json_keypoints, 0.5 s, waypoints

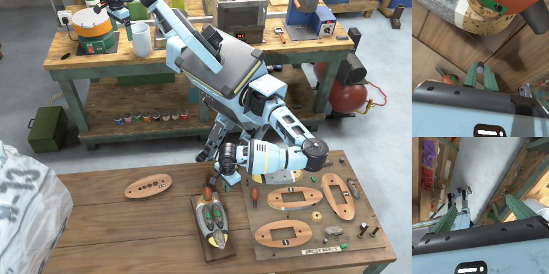R 308 -392 445, 0 0 -100, 0 -100 0, 110. L 385 352 74, 0 1 -100, -15 -99 -1, 16. Base. Camera 965 854 1221, -46 -49 -74, -72 69 -1
{"right": {"points": [307.9, -392.0, 564.5, 307.7, -327.0, 444.5, 307.9, -457.0, 444.5]}, "left": {"points": [385.6, 350.7, 194.1, 382.4, 334.0, 73.9, 387.9, 369.5, 74.2]}, "base": [0.0, 0.0, 0.000]}

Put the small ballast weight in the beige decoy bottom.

{"right": {"points": [308.0, -392.2, 564.4, 307.7, -327.1, 444.5, 307.9, -457.1, 444.4]}, "left": {"points": [482.5, 189.4, 195.0, 478.8, 176.1, 74.9, 486.8, 204.9, 75.2]}}
